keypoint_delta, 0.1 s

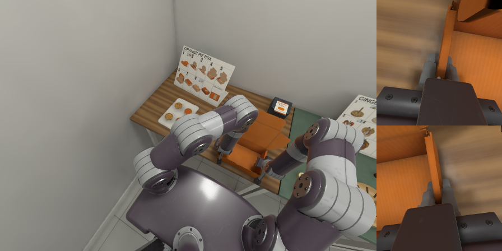R 411 797 255, 22 89 41, 87 1 -49, 13. L 213 814 377, 18 88 45, 87 8 -49, 16. Base. Camera 836, 0 84 54, 100 0 0

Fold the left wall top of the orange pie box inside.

R501500500502500498494500503 L500509498495499507503498503 B500500500
